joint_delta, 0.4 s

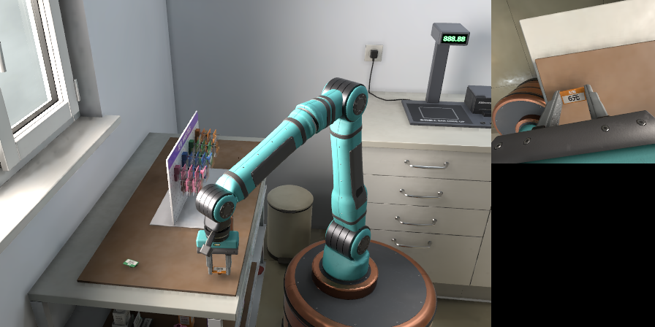R joints -57 5 104 0 70 137, 408 531 859, 0 0 -100, 98 18 0, 39. Camera 76 1535 1768, 21 -85 -48, -97 -24 -1

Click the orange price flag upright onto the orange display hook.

R508438520444481287490
